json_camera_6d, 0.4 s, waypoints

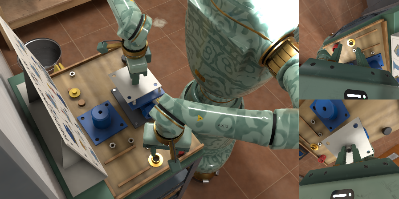R -46 -67 916, -5 53 84, -25 -82 51, 19. L 38 141 805, -4 53 85, -100 -10 2, 42. Base. Camera 898, 4 -53 -84
{"right": {"position": [-0.046, -0.067, 0.916], "rotation": [-0.967, 0.189, -0.173, -0.252, -0.824, 0.507], "gripper": 0.019}, "left": {"position": [0.038, 0.141, 0.805], "rotation": [-0.093, 0.842, -0.531, -0.995, -0.098, 0.019], "gripper": 0.042}, "base": [0.000, 0.000, 0.000]}

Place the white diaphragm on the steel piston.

{"right": {"position": [-0.031, -0.065, 0.927], "rotation": [-0.968, 0.187, -0.170, -0.248, -0.825, 0.508], "gripper": 0.000}, "left": {"position": [0.039, 0.141, 0.805], "rotation": [-0.100, 0.838, -0.537, -0.994, -0.103, 0.025], "gripper": 0.042}, "base": [0.000, 0.000, 0.000]}
